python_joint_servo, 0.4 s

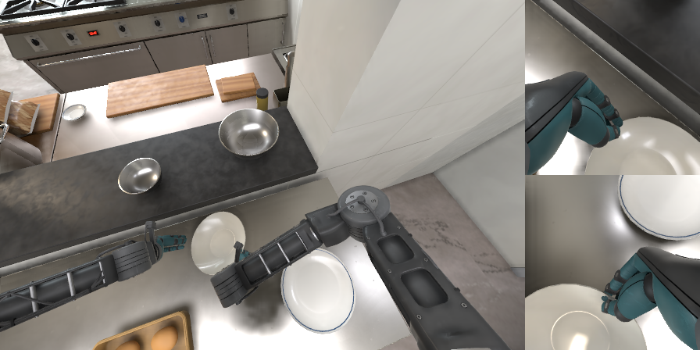R joints 67 1 -117 110 -131 88 54, 276 77 89, 44 46 -77, -16 -81 -57, 0, tips 17 38 124, 23 52 126, 4 49 123, -12 46 121. L joints 20 84 -68 135 31 -56 160, 322 288 105, 24 -59 -77, -16 -81 57, 0, tips 13 -41 123, 22 -51 125, 4 -52 125, -12 -52 122. Torso joints 549. Base. Head 0 63. Camera 223 0 813, 45 0 -89, 0 -100 0
right.servo_j([1.171, 0.019, -2.041, 1.923, -2.294, 1.539, 0.935])
right.gripper.move(0.000)
right.move_thumb(0.017, 0.038, 0.124)
right.move_index(0.023, 0.052, 0.126)
right.move_middle(0.004, 0.049, 0.123)
right.move_ring(-0.012, 0.046, 0.121)
left.servo_j([0.348, 1.471, -1.184, 2.354, 0.542, -0.983, 2.785])
left.gripper.move(0.000)
left.move_thumb(0.013, -0.041, 0.123)
left.move_index(0.022, -0.051, 0.125)
left.move_middle(0.004, -0.052, 0.125)
left.move_ring(-0.012, -0.052, 0.122)
torso.move(0.549)
base.move(0.000, 0.000, 0.000)
head.move(-0.001, 1.101)

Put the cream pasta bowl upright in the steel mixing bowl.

right.servo_j([1.127, 0.034, -2.106, 1.876, -2.362, 1.476, 0.940])
right.move_thumb(0.017, 0.067, 0.111)
right.move_index(0.019, 0.034, 0.117)
right.move_middle(0.005, 0.045, 0.120)
right.move_ring(-0.011, 0.044, 0.120)
left.servo_j([0.389, 1.415, -1.150, 2.305, 0.615, -1.024, 2.723])
left.gripper.move(0.036)
left.move_thumb(0.014, -0.021, 0.124)
left.move_index(0.022, -0.072, 0.126)
left.move_middle(0.004, -0.072, 0.126)
left.move_ring(-0.013, -0.070, 0.121)
